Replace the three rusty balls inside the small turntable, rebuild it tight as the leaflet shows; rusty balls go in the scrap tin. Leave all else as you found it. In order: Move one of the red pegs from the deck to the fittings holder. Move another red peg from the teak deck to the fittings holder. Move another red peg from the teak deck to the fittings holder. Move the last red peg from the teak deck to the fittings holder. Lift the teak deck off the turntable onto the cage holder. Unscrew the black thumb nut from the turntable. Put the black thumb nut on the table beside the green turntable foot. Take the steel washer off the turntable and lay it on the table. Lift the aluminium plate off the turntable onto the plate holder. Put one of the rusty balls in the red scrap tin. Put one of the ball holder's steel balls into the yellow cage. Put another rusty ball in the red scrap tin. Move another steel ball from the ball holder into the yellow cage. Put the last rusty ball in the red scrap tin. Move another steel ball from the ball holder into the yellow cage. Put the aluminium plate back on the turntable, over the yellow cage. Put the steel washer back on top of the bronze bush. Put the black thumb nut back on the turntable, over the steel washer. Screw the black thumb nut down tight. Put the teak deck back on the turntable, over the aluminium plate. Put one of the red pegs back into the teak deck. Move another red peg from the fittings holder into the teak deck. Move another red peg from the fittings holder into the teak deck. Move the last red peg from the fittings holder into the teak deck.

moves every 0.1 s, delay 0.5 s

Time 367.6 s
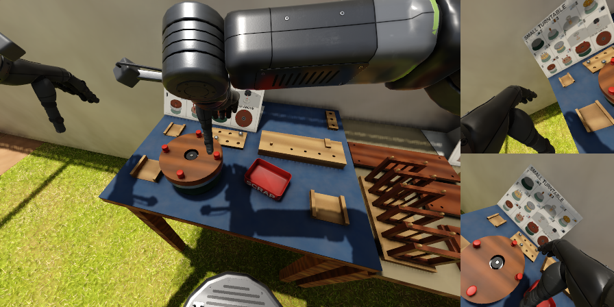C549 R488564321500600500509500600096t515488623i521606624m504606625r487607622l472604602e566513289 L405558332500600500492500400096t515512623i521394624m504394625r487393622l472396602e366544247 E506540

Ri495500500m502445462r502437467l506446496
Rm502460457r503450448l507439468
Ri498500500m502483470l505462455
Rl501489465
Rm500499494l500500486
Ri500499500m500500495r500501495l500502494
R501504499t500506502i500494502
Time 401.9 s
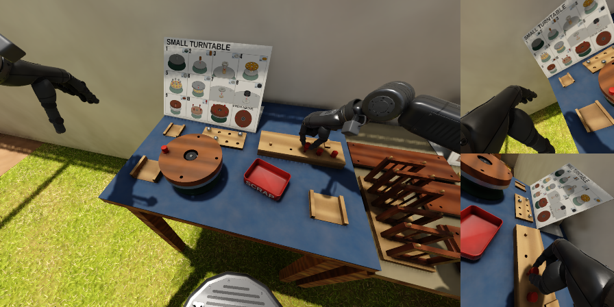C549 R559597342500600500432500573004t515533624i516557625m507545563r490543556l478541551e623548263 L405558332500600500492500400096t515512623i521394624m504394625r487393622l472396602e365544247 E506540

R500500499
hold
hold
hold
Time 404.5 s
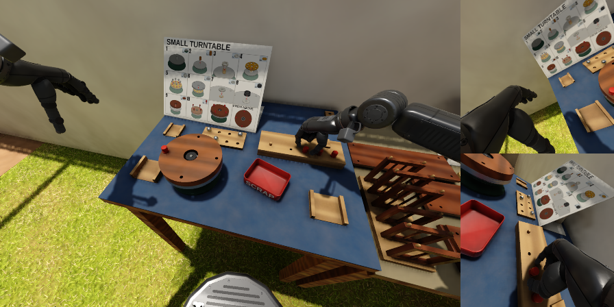C549 R559602342500600500432500573019t515523624i515570626m506544571r490541564l478539557e623550263 L405558332500600500492500400096t515512623i521394624m504394625r487393622l472396602e365544247 E506540

R471478496500499500500m500500501
R453485493500498500500
R439487492500498500500e477488528
R430486491500498500500e470485533
R427485491500498500500e463484536
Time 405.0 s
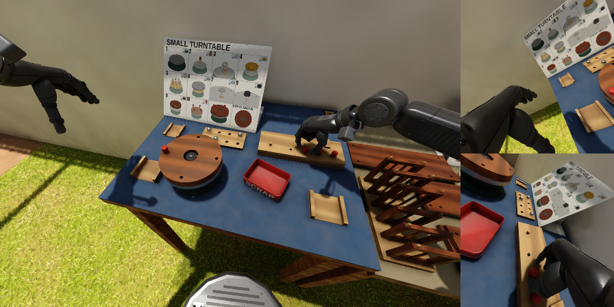C549 R559600342500600500432500573019t515523624i515570626m506544573r490540566l478539559e623548263 L405559332500600500492500400096t515512623i521394624m504394625r487393622l472396602e365544247 E506540

R426485491501498500500e458486536
R426485490501497500500e455486534
R426485490e451487532
R427485490500498500500e445487530
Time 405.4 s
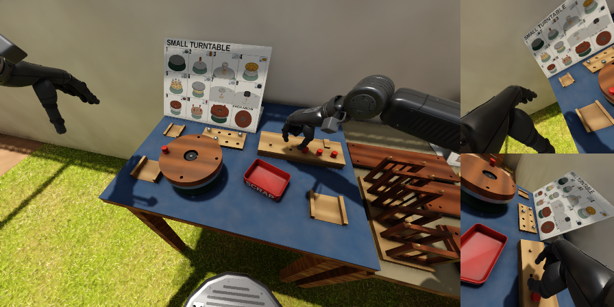C549 R544593340500600500430500572019t515523624i515570626m506544574r490540566l479539560e618545270 L404559332500600500492500400096t515512623i521394624m504394625r487393622l472396602e365544247 E506540

R426485491500498500500e441488527
R426484491500497501500e439487522
R427485491500497501500e437488517
R427485490
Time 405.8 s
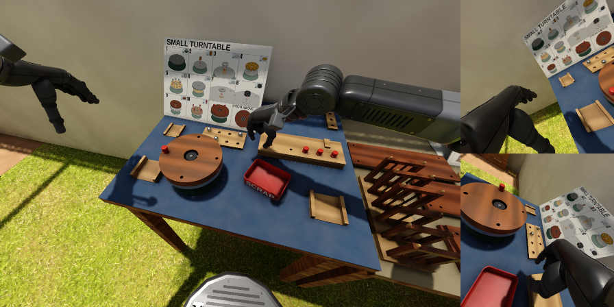C549 R515588337500600500428500570019t515523624i515570626m506544574r490540566l479539560e603539283 L405559332500600500492500400096t515512623i521394624m504394625r487393622l472396602e365544247 E506540

R430486490501498500500
R437487491501498501500
R450492493501498501500
R466500495e466500499
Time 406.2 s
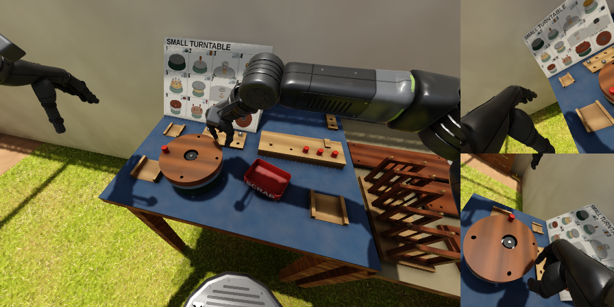C549 R487582333501600500426501567019t515523624i515570626m506544574r490540566l479539560e581534293 L405558332500600500492500400096t515512623i521394624m504394625r487393622l472396602e366543247 E506540

R481505497
R493504498
hold
hold
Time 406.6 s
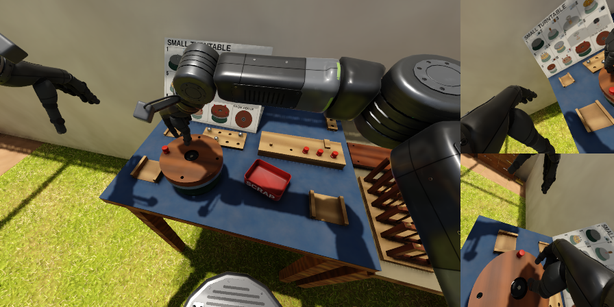C549 R461578330501600500424501565019t515523624i515570626m506544574r490540566l479539560e557531297 L405559332500600500492500400096t515512623i521394624m504394625r487393622l472396602e366544247 E506540

hold
hold
R501507497
R501514495
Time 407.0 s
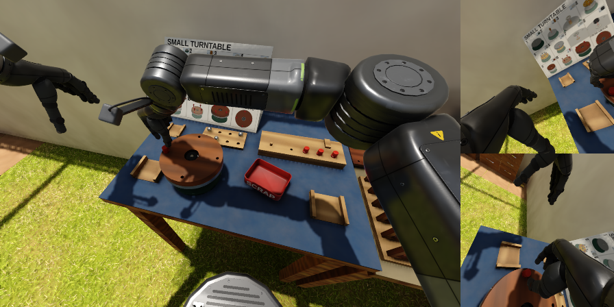C549 R451578329500600500424500564019t515523624i515570626m506544574r490540566l479539560e548531296 L405558332500600500492500400096t515512623i521394624m504394625r487393622l472396602e366543247 E506540

R501518495
R501515497
R501510498
hold
hold
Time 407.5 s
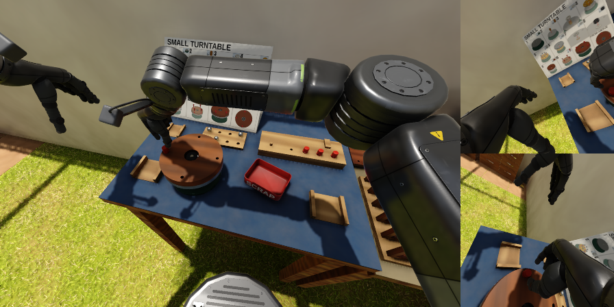C549 R451579328500600500424500564019t515523624i515570626m506544574r490540566l479539560e548531296 L405558332500600500492500400096t515512623i521394624m504394625r487393622l472396602e366543247 E506540

hold
hold
hold
hold
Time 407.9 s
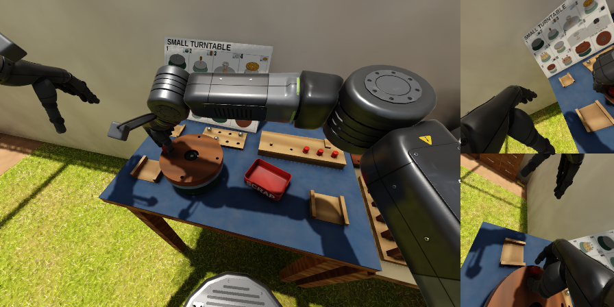C549 R451585327500600500424500564019t515523624i515570626m506544574r490540566l479539560e548534297 L405559332500600500492500400096t515512623i521394624m504394625r487393622l472396602e366543247 E506540

R501498499
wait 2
Rt500505500i500493500
hold
Rt500505500i500493499
Rt500504500i501493499
Rt500504500i501494500
Rt500504500i500501500
Rt500504500i500502500
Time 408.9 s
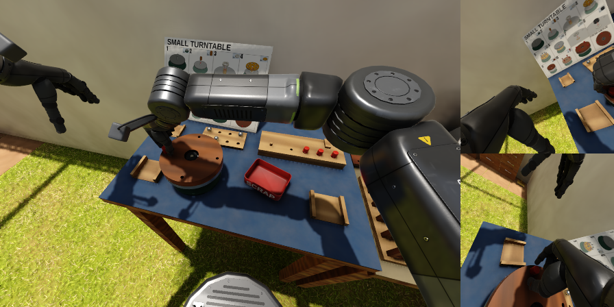C549 R451585327500600500424500564015t515525624i515567626m506544574r490540566l479539560e548535297 L405558332500600500492500400096t515512623i521394624m504394625r487393622l472396602e366543247 E506540

R502499499t500500499i500499500
Rt501512496i502484495m500500499r500500499l500500499
Rt503524491i505472489m500500497r500500497l500500497
Rt504532485i507465482
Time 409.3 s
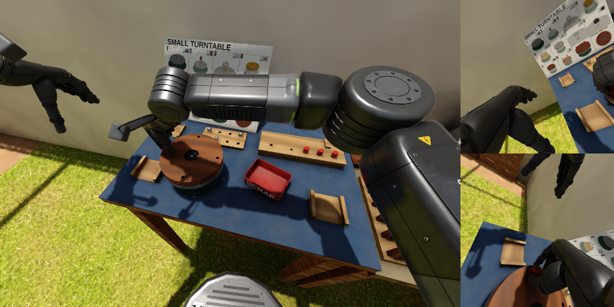C549 R451585327500600500424500564006t515531624i516561626m506544574r490540566l479539560e548534297 L405559332500600500492500400096t515512623i521394624m504394625r487393622l472396602e366543247 E506540

Rt504532485i507467483m500500497r500500497l501500497
Rm500500497r500500497l501501498
Rm500500497r500500497l501501498
R501497499m500500497r500500497l500500498
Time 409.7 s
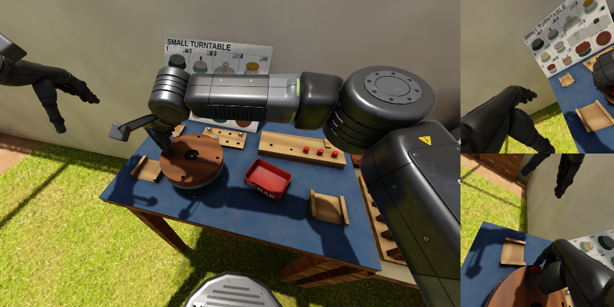C549 R451586327500600500424500564004t515533624i516560625m506544574r490540566l479539559e548535297 L405558332500600500492500400096t515512623i521394624m504394625r487393622l472396602e366543247 E506540

R501494499
R501488499m500500497r500501497l500500498
R501481499
R505476500m500500497l500501498
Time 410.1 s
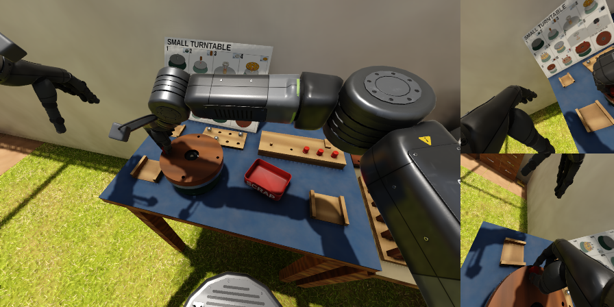C549 R451586327500600500424500564002t515534624i516559625m506544570r490540562l479540555e549535297 L405558332500600500492500400096t515512623i521394624m504394625r487393622l472396602e366543247 E506540

R512473500e507487498
R528480502m500501497r499501499l500501499e523488498
R547494506e540496499
R563501510e555504498
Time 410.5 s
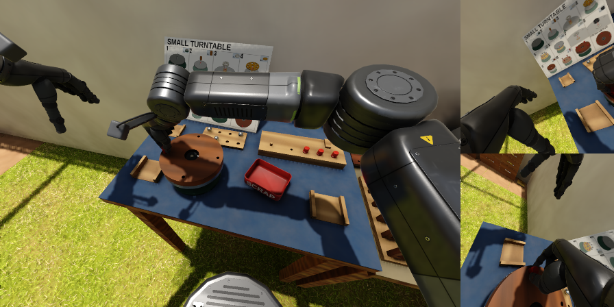C549 R451584327500600500424500564003t515534624i516559625m506544566r490540558l479540553e549534297 L405559332500600500492500400096t515512623i521394624m504394625r487393622l472396602e366543247 E506540

R573505511r500501499e564508494
R576503511e565509489
R577503511e563509484
R576502510e560512480
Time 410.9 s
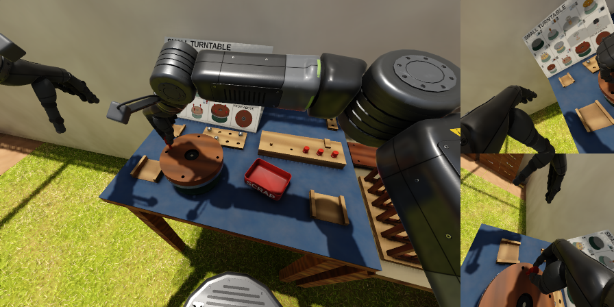C549 R458576328500600501424499564003t515534624i516559625m507545563r490541557l478541551e553530296 L405558332500600500492500400096t515512623i521394624m504394625r487393622l472396602e366544248 E506540

R577503511e555511477
R577503511
R577503512
R575503511
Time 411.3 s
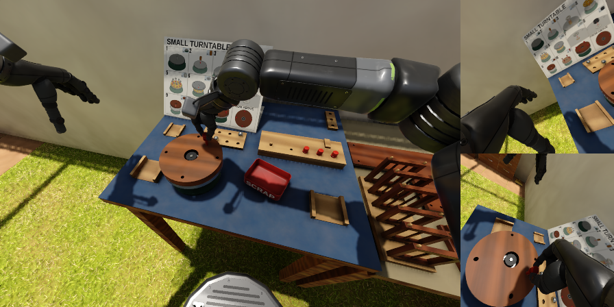C549 R484577333499600501424499565003t515534624i516559625m507545563r490542556l478541551e576531294 L405558332500600500492500400096t515512623i521394624m504394625r487393622l472396602e366543247 E506540

R573502511e536511472
R565504509e528509476
R553505508e521507480
R539511505
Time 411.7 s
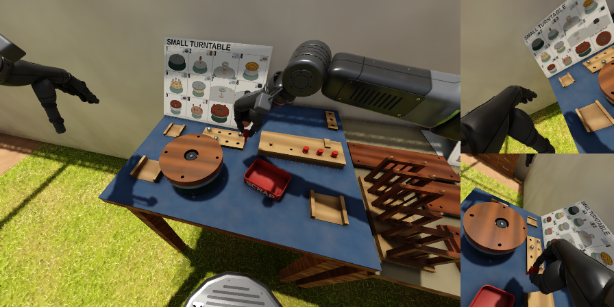C549 R513579338499600501424499564003t515534624i516559625m507545563r490542556l478541551e598536286 L405558332500600500492500400096t515512623i521394624m504394625r487393622l472396602e366544247 E506540

R528518503
R518524502500500499500
R510526501
R505520500
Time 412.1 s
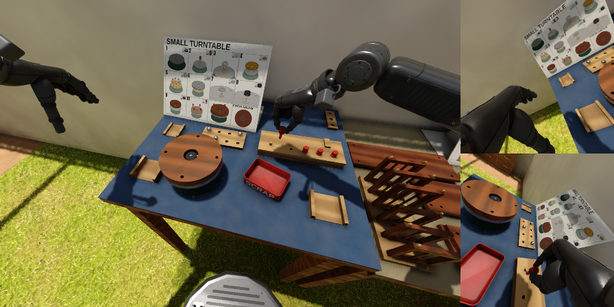C549 R538580342499600500423499564003t515534624i516559625m507545563r490542556l478541551e612541275 L405558332500600500492500400096t515512623i521394624m504394625r487393622l472396602e365543247 E506540

R502511499500500500500
hold
hold
hold
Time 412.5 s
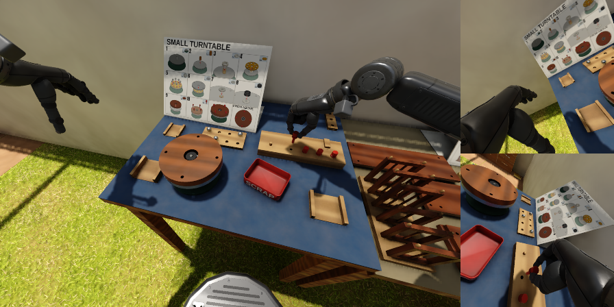C549 R548588344500600500423500564003t515534624i516559625m507545563r490542556l478541551e617545271 L404558332500600500492500400096t515512623i521394624m504394625r487393622l472396602e365544247 E506540

hold
R500503500
R500507500
R501508500
R501505499
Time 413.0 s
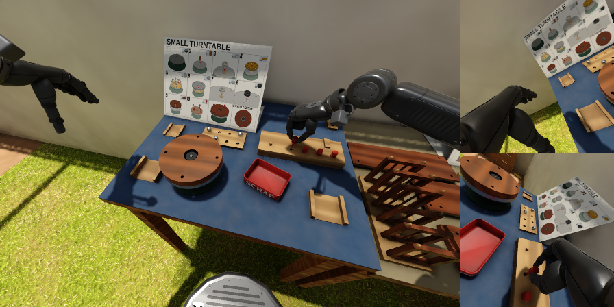C549 R549592344500600500423500564003t515534624i516559625m507545563r490542556l478541551e618548270 L405558332500600500492500400096t515512623i521394624m504394625r487393622l472396602e365544247 E506540

R501503499
R501504499
R501504499
R501504499
hold
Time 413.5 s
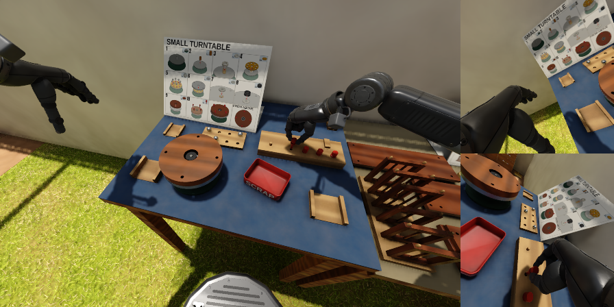C549 R549594345500600500423500564003t515534624i516559625m507545563r490542556l478541551e618549270 L404558332500600500492500400096t515512623i521394624m504394625r487393622l472396602e365544247 E506540

hold
hold
R501504499
R501508499
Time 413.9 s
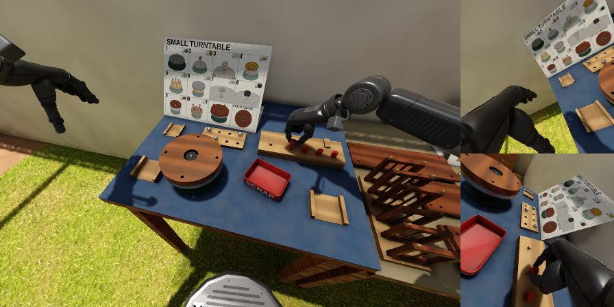C549 R549596345500600500423500564003t515534624i516559625m507545563r490542556l478541551e618549270 L405558332500600500492500400096t515512623i521394624m504394625r487393622l472396602e365544247 E506540

R501512499
R501510499e500501500
hold
hold
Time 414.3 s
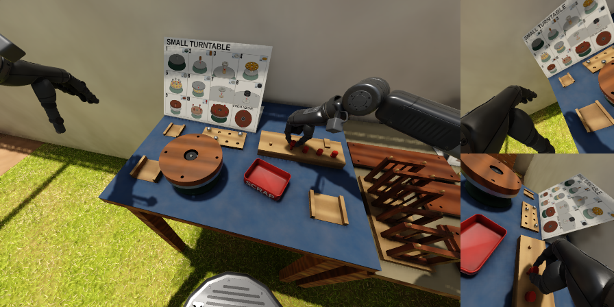C549 R549597345500600500423500564003t515534624i516559625m507545563r490542556l478541551e618550270 L405558332500600500492500400096t515512623i521394624m504394625r487393622l472396602e365544247 E506540

R501499499
hold
hold
Lm500501500
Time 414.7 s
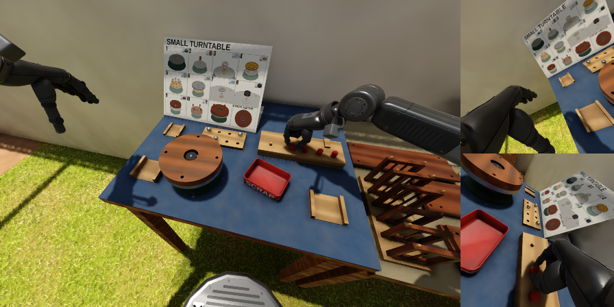C549 R549601345500600500423500564003t515534624i516559625m507545563r490542556l478541551e618551270 L404558332500600500492500400096t515512623i521394624m504394625r487393622l472396602e365544247 E506540

Li498500500m500515500r500508501l500501501
Li496500500m500547485r500538496l502520507
Li495500500m501555465r502563471l505552498
Lm502540454r502553451l507562471
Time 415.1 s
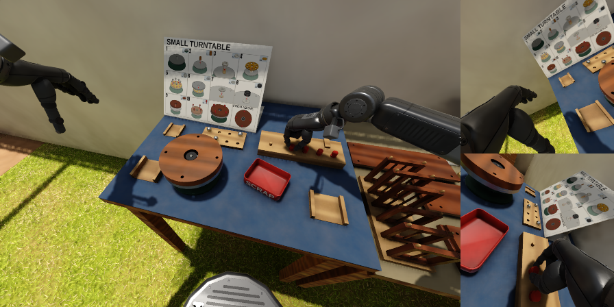C549 R549602345500600500423500564003t515534624i516559625m507545563r490542556l478541551e618551270 L405558332500600500492500400096t515512623i521394624m504394625r487393622l472396602e365544247 E506540

Li498500500m502517465r502525452l505540452
Lr501504474l502513464
Ll500500483
Lr500500498l500499496
Rt501517494i503482493 Lt500495501i500505501r500500498l500499497
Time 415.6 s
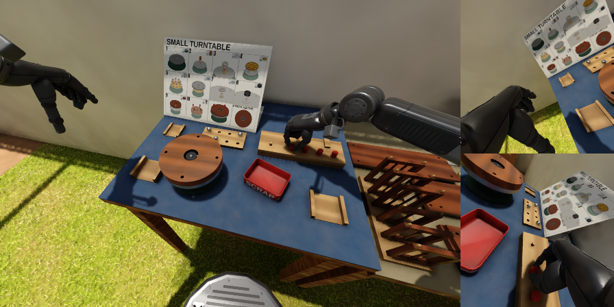C549 R549602345500600500423500564003t515534624i516559625m507545563r490542556l478541551e618551270 L405558332500600500492500400080t515512623i517394624m504440610r487435615l474421609e365544247 E506540

Rt500500501i500499500 Lt500489502i500511502
Rt500499500i500501500 Lt500488501i500512501
Rt500499500i500502500 Lt500489500i500506500
Rt501499499i500502499 Lt500497500i500504500
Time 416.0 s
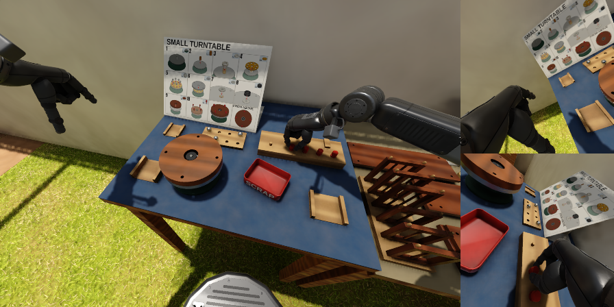C549 R549602345500600500423500564003t515534624i516559625m507545563r490542556l478541551e618551270 L404558332500600500492500400072t515512623i515395624m506457575r490460568l478462564e365544247 E506540

Rt501498499i500502499 Lt500497500i500503500
Rt500492500i499508500m500499504r500500503l500500502 Lt500489500i500513500m500500498r500500499l501500499
Rt500487500i500513500r500499504l500499503 Lt500499500i500502500m500499500r500499500l501500500
Rt500484500i500516500m500499508r500497505l501498506 Lt500489500i500511500m500500499l501500499
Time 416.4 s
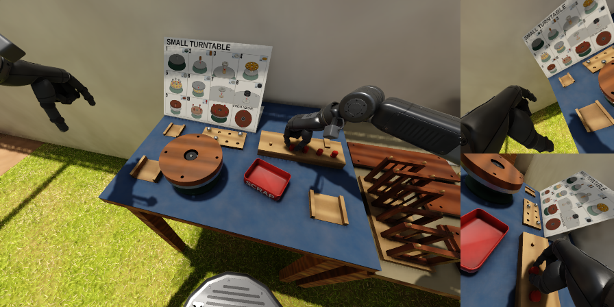C549 R549601345500600500423500564006t515532625i515561626m507545563r490542556l478541551e618551270 L405558332500600500492500400056t515502625i515405626m506457575r490460566l478461560e365544247 E506540

Rt500483500i500517500r500499505 Lt500504500i500495500m500500501r500500501l500500501
Rt500485500i500514500m500500506r500500504l500500503
Ri500509500r500501503l500500502
Rm500500503r500500502l500500502
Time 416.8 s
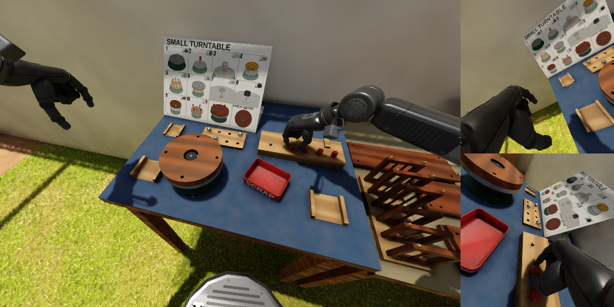C549 R549602345500600500423500564011t515529624i515565625m507545563r490542557l478541552e618551270 L405558332500600500492500400045t515495625i515412626m506457574r490460566l478461560e365544247 E506540

Rr500500502
hold
hold
Rt500500501
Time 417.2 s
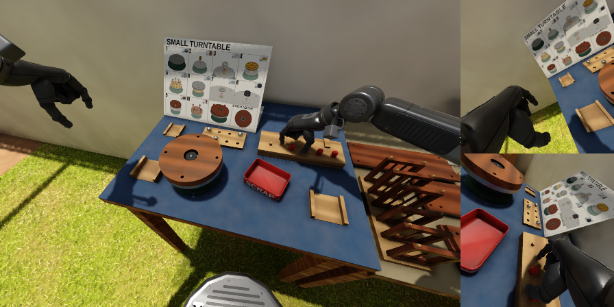C549 R549602345500600500423500564041t515509624i515585625m507544572r490540563l479539557e618551270 L405558332500600500492500400043t515493625i515413626m506457574r490460566l479461560e365544247 E506540

hold
R499493498 L504501499500501500500
R498483498 L510504498500502499500
R489475495501501501500 L519508498500502497500
R476477490503503503500 L526512497500502496500
R459481483506506505500 L533516497499503495500
R446481478508508506500 L539521497499505494500
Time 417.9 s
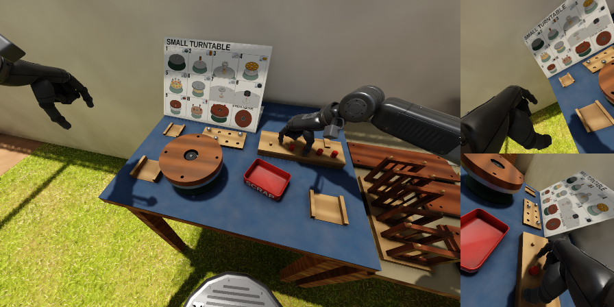C549 R549602345500600500423500564048t515504625i515589625m507544574r490540566l478539559e618551270 L405558332500600500492500400047t515496625i515411626m506457575r490460566l479461560e365544247 E506540

R438479475508509507500e488489513 L543522497499505493500
R434479474508509508500e480490520 L545524497499505493500
R433479473508509508500 L545523497499505493500
R433479473508509508500 L543523497499505493500
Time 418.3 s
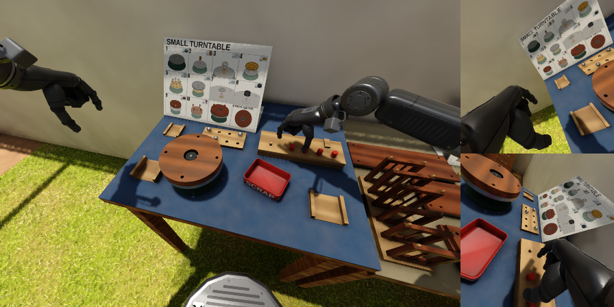C549 R545595343499600501424498565047t515504625i515589625m507544574r490540566l478539559e617548270 L410561332503600500489500401047t515496625i515411626m506457575r490460566l479461560e365544248 E506540

R436479474508509508500 L540520496499504494500e505499514
R440481476508509507500 L534517496499504494500
R452487480507507506500 L526514497500503496500
R465494485505505505500e469501518 L517514498500502497500
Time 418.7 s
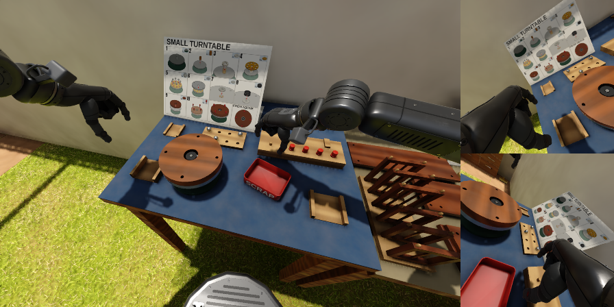C549 R523587335491599512433485572047t515504625i515589625m507544574r490540566l478539559e613545275 L426570331511599498483499401047t515496625i515411626m506457575r490460566l479461560e367544251 E506540

R481500491e481502510 L510510498
R492501496 L504505499
hold
hold
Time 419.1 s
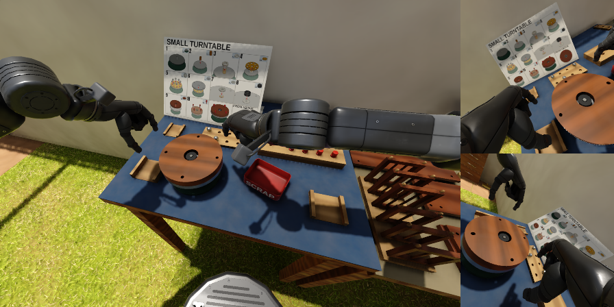C549 R498580326484596524443472577047t515504625i515589625m507544574r490540566l478539559e599544286 L441578330519598495477500403047t515496625i515411626m506457575r490460566l479461560e369545257 E506540

hold
hold
hold
L501498499
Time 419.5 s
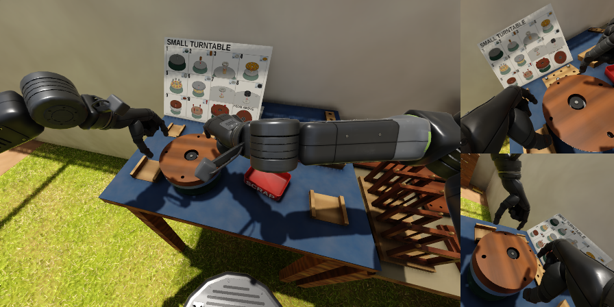C549 R488579322481594528448466578047t515504625i515589625m507544574r490540566l478539559e590545291 L446583330521598495476500403047t515496625i515411626m506457575r490460566l479461560e369545259 E506540

L501497499
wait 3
R501509501500501500500 L502509500
R501520502 L503520501
R500526503 L504526501
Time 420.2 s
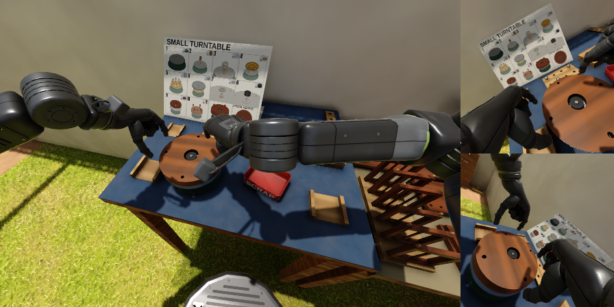C549 R488579322481594528448466578047t515504625i515589625m507544574r490540566l478539559e590545291 L446583330521598495476500403047t515496625i515411626m506457575r490460566l479461560e369545258 E506540

R499522502 L504522500
R496513501 L505513497500499500500
R494504500 L507504495500498500500
R494499500 L509499495
